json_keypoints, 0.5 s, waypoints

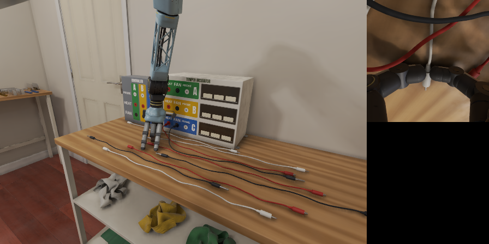R 695 242 822, -4 5 -100, -88 -48 1, 4, tips 0 -15 156, 30 121 160, 0 12 158, -30 116 164. Camera 39 -326 1222, 81 49 -33, 53 -85 3
{"arm": {"points": [700.0, 236.7, 941.7, 705.2, 248.0, 821.8, 684.5, 236.7, 822.2], "thumb": [0.0, -14.7, 156.1], "index": [30.3, 121.3, 160.1], "middle": [0.0, 12.2, 158.4], "ring": [-30.3, 116.3, 163.6]}}

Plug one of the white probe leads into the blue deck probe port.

{"arm": {"points": [700.0, 235.3, 956.6, 704.9, 246.7, 836.8, 687.4, 237.2, 836.9], "thumb": [0.0, 4.6, 144.0], "index": [30.3, 108.8, 170.2], "middle": [0.0, -17.9, 137.2], "ring": [-30.3, 105.1, 170.4]}}
